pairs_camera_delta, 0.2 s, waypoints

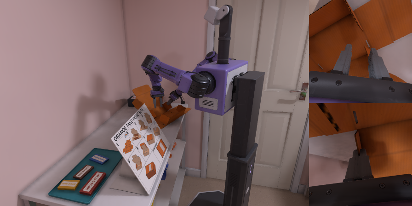R 121 3 1708, -49 58 65, -62 29 -73, 2. L 28 21 1499, 8 96 27, -97 14 -20, 36. Base. Camera 671, -4 -94 -34

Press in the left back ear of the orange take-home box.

R: position x=+0 y=+2 z=+1 rotation rx=+0.0 ry=+0.0 rz=-0.1 grip=-2 | L: position x=-21 y=-1 z=+12 rotation rx=-1.1 ry=-10.1 rz=-3.7
